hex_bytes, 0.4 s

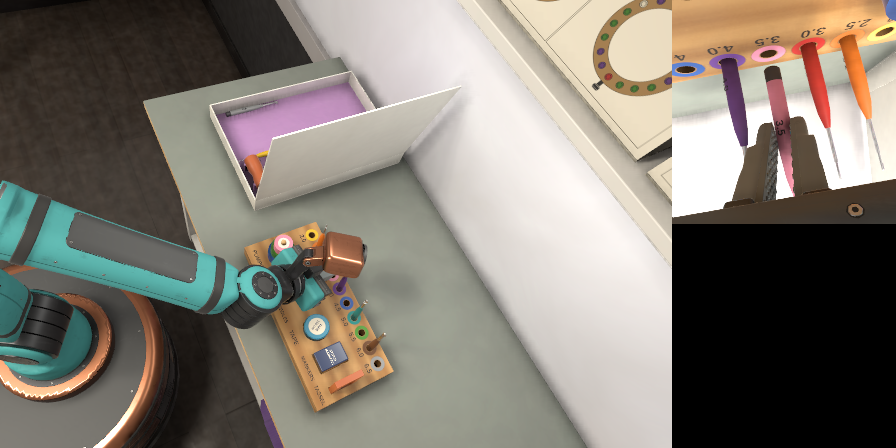R 152 855 366, 69 51 51, -58 -2 81, 12. Camera 1743, 16 87 47, 98 -18 0

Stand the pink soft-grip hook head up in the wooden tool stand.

84580484780C7F07F6EB3
